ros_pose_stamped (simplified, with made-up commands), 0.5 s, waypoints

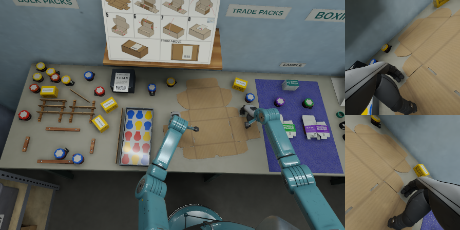R 640 -183 21, -16 -2 -99, 98 15 -16, 70, tips 15 4 125, 21 90 126, 4 89 125. L 586 183 21, -16 -2 -99, -98 -15 16, 70, tips 15 -5 125, 21 -89 125, 4 -89 125. Base. Camera 178 244 1095, 40 -4 -92, 2 -100 5
right_pose: {position: {x: 0.6401, y: -0.1827, z: 0.0212}, orientation: {x: -0.651, y: -0.755, z: 0.059, w: 0.052}}
right_gripper: {position: 0.0705}
right_thumb: {thumb_x: 0.0152, thumb_y: 0.0042, thumb_z: 0.1246}
right_index: {index_x: 0.0207, index_y: 0.0899, index_z: 0.1255}
right_middle: {middle_x: 0.0038, middle_y: 0.0894, middle_z: 0.1251}
left_pose: {position: {x: 0.5856, y: 0.1834, z: 0.0213}, orientation: {x: 0.756, y: -0.650, z: -0.054, w: 0.060}}
left_gripper: {position: 0.0696}
left_thumb: {thumb_x: 0.0148, thumb_y: -0.0047, thumb_z: 0.1247}
left_index: {index_x: 0.0210, index_y: -0.0893, index_z: 0.1252}
left_middle: {middle_x: 0.0043, middle_y: -0.0892, middle_z: 0.1252}
base: {forward: 0.0000, left: 0.0000, turn_left: 0.000}

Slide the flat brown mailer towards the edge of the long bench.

right_pose: {position: {x: 0.6017, y: -0.1824, z: 0.0200}, orientation: {x: -0.657, y: -0.750, z: 0.059, w: 0.052}}
right_gripper: {position: 0.0703}
right_thumb: {thumb_x: 0.0153, thumb_y: 0.0040, thumb_z: 0.1245}
right_index: {index_x: 0.0214, index_y: 0.0896, index_z: 0.1255}
right_middle: {middle_x: 0.0038, middle_y: 0.0896, middle_z: 0.1251}
left_pose: {position: {x: 0.5604, y: 0.1766, z: 0.0201}, orientation: {x: 0.750, y: -0.656, z: -0.051, w: 0.060}}
left_gripper: {position: 0.0697}
left_thumb: {thumb_x: 0.0149, thumb_y: -0.0046, thumb_z: 0.1248}
left_index: {index_x: 0.0211, index_y: -0.0891, index_z: 0.1252}
left_middle: {middle_x: 0.0043, middle_y: -0.0897, middle_z: 0.1253}
